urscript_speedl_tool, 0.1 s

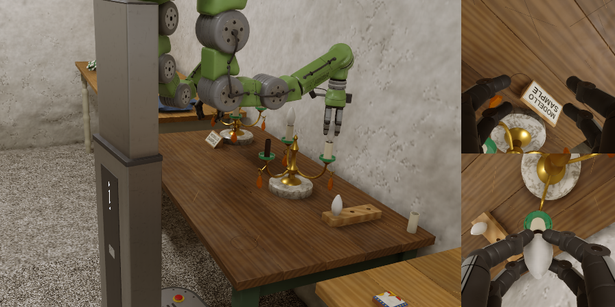R 375 462 1540, 0 100 0, 17 0 99, 8, tips 19 -12 146, 18 13 146, -18 13 146, -18 -12 146. L -63 562 1985, 0 100 0, -93 0 37, 63, tips 19 40 147, 18 -39 146, -18 -40 147, -18 40 146. Base. Camera 722, 2 34 94, 100 -5 0

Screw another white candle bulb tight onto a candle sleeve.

speedl(in_tool([0.003, -0.003, 0.002, 0.02, -0.02, 2.03]), a=5) # right
rq_move(255) # right
set_thumb([0.000, 0.000, 0.000]) # right
set_index([0.000, 0.000, 0.000]) # right
set_middle([0.000, 0.000, 0.000]) # right
set_ring([0.000, 0.000, 0.000]) # right
speedl(in_tool([0.000, 0.000, 0.000, 0.00, 0.00, 0.00]), a=5) # left
rq_move(126) # left
set_thumb([0.000, 0.000, 0.000]) # left
set_index([0.000, 0.000, 0.000]) # left
set_middle([0.000, 0.000, 0.000]) # left
set_ring([0.000, 0.000, 0.000]) # left
set_base([0.000, 0.000, 0.00])
